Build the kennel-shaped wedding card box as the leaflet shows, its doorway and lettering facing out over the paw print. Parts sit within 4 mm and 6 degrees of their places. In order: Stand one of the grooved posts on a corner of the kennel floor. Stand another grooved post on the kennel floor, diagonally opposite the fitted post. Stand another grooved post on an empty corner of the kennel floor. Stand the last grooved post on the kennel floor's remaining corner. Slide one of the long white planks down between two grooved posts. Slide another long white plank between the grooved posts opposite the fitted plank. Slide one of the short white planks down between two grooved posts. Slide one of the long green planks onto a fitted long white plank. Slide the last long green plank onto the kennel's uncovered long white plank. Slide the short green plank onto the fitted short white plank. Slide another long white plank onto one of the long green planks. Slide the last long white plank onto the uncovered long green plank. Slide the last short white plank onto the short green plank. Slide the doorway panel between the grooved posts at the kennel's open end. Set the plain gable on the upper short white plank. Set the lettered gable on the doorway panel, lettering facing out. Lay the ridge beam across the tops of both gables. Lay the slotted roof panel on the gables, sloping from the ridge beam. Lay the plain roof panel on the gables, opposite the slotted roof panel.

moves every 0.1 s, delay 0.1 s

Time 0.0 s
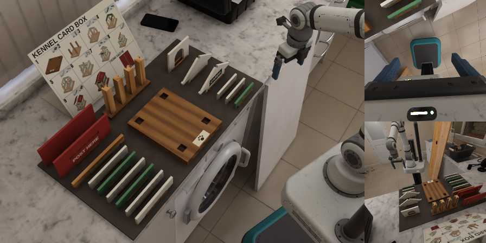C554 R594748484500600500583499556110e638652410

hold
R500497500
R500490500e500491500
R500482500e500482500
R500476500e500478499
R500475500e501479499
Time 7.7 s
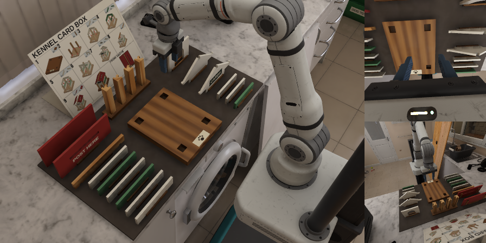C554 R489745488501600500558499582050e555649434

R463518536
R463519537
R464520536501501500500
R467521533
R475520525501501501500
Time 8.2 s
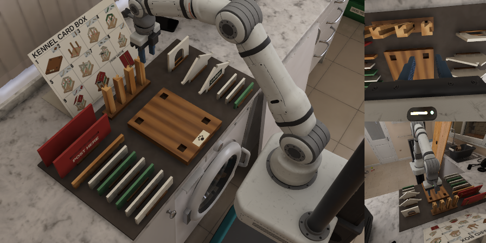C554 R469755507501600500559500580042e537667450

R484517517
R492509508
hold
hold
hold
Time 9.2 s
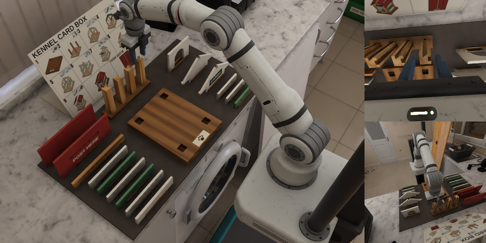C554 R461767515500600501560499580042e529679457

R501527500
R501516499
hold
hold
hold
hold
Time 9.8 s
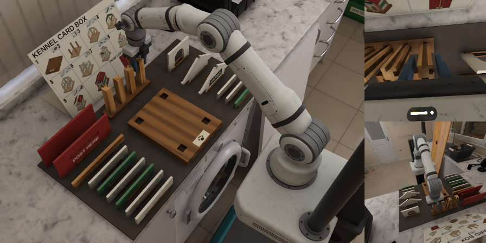C554 R461776515500600501560499580042e527682458

R500500500500500500460
R500500500500500500460
R500500500499500500460
R501499500500500500465
R501499500500500500500
hold
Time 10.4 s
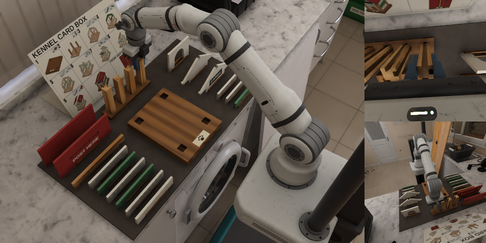C554 R461776515500600501560500580026e527682459

R500498500
R500486500
R501472498500499500500
R506458494500495500500
R513453488499490500500
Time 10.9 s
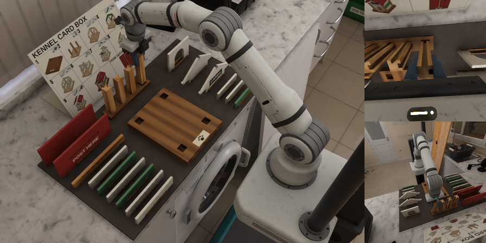C554 R461768514500600500559500581025e529680457

R522457480498483499500
R530466472497477498500
R536477467496473498500
R540487464496470498500
R542496462496468497500
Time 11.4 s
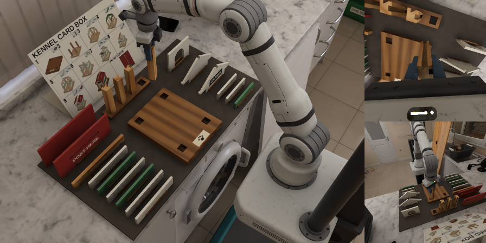C554 R476750501502600496523503597025e541662447

R542503462496468496500
R542508462497468495500
R542511464497468495500
R542513464498468496500
R540516465498469496500
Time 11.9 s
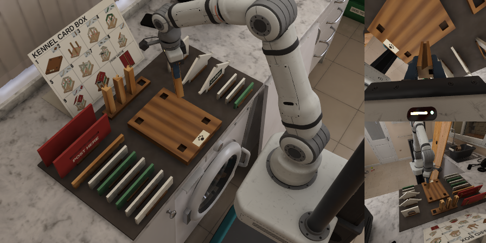C554 R499753481512599495464509593025e554649434

R539517466499470495500
R537518468499472495500
R530515474500478496500
R521511482500484498500
R511506491500491499500
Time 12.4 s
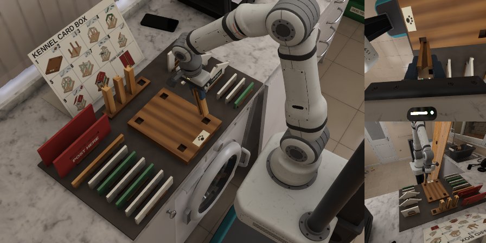C554 R518761465521598502425514564025e564643424

hold
hold
hold
R500510500
R500519499500500499500
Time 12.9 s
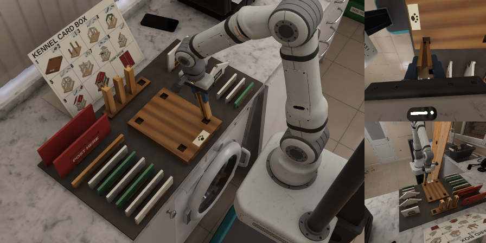C554 R519763463521598503422515561025e565643422

R499515500
R498506500
R498501499500501501500
R497501499500501502500
R502503501499500506500
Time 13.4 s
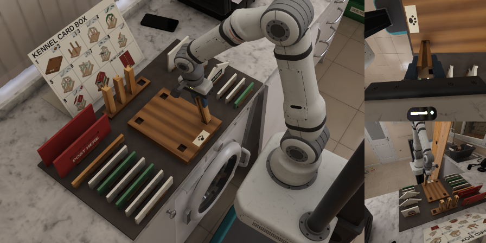C554 R519768463521598503422515561025e561644425

R508504502499500510500
R511505502499500512500
R510507502499500511500
R508509502499500508500
R506508501499500506500
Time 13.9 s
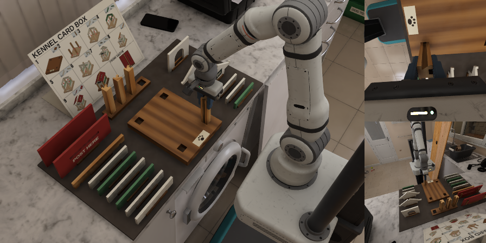C554 R523772464504600500421503561025e567642424

R504505501500500503500
hold
hold
R500500501500500499516
hold
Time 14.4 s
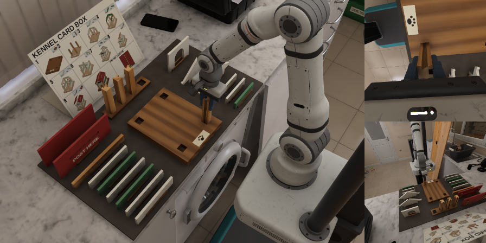C554 R524773464500600500421500561025e569642425

hold
hold
R500498499
R500486499
R500471500500500501500
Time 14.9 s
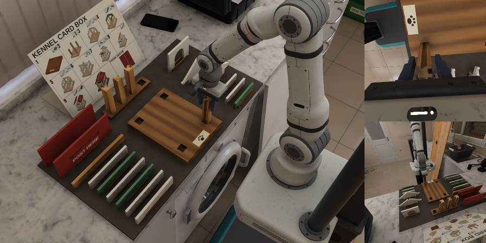C554 R524773464500600500421501561041e568642425

R497458501500502501500
R491453503500506500500
R475459508500513500500
R461469513500521500500
R452481517499526499500
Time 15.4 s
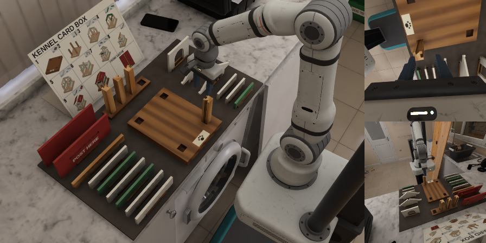C554 R517751466499600500430499571041e577639416

R449490518499528500500
R447496518500529500500
R447499517500529500500
R448503517500529500500
R448505518500529501500
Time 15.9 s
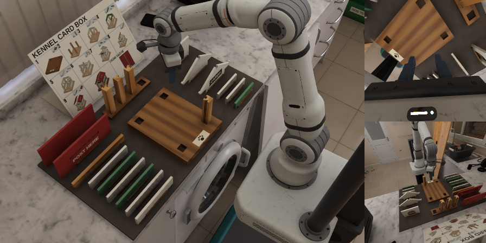C554 R489747476500600500477500597041e560645427

R448507518500529501500
R449510517500528500500
R449513517500528500500
R450515517500528501500
R452518516500527501500
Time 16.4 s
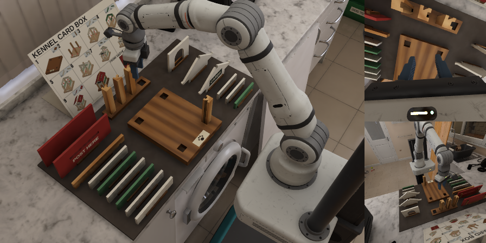C554 R461752485501600500530500595041e538660438

R455521515501524501500
R467522511501518500500
R480520507500511500500
R492511503500505501500
hold
